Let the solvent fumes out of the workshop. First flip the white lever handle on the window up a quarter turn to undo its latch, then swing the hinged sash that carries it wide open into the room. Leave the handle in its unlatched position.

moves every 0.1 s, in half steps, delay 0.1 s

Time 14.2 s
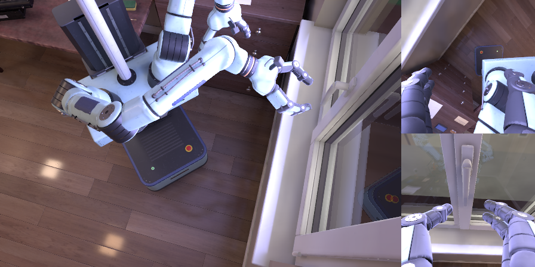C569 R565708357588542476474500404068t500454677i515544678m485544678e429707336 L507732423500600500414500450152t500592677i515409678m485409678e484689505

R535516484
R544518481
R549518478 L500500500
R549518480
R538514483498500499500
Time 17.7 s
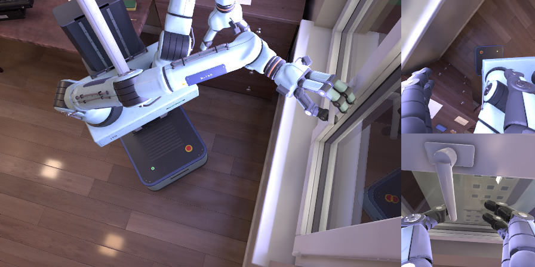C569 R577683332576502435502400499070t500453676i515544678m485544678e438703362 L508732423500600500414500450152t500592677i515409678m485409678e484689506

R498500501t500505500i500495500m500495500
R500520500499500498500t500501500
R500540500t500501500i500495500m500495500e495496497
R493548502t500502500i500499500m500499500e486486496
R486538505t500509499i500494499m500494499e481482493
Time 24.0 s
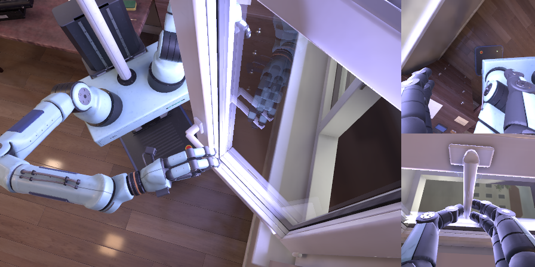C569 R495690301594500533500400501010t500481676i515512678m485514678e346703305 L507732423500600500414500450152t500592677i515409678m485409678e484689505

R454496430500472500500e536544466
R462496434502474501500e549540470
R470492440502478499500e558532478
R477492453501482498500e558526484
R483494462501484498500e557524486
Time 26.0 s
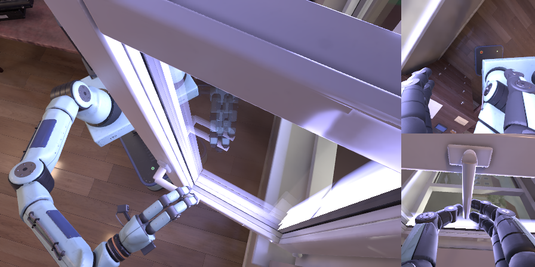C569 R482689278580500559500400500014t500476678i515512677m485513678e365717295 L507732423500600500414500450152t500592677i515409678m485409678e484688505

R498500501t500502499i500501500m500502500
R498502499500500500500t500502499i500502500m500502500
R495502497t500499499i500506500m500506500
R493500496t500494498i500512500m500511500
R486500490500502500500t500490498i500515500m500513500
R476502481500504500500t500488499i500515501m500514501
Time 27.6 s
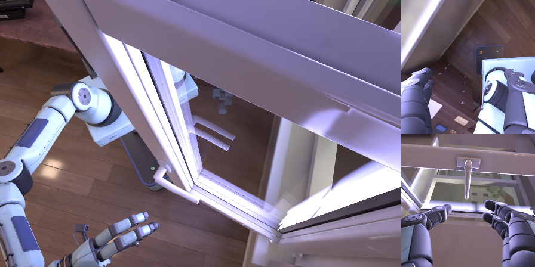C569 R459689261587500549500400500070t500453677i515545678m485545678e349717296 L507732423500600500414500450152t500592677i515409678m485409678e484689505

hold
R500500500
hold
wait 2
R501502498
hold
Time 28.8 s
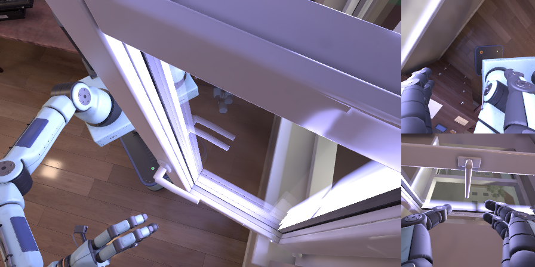C569 R458690260588500548500400500070t500453677i515545678m485545678e348717296 L507732423500600500414500450152t500592677i515409678m485409678e484689505

hold
hold
hold
hold
hold
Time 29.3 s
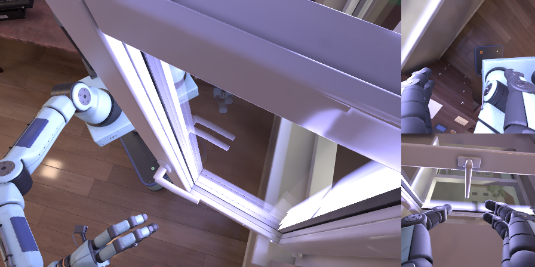C569 R458690260588500548500400500070t500453677i515545678m485545678e348717296 L507732423500600500414500450152t500592677i515409678m485409678e484689505

done
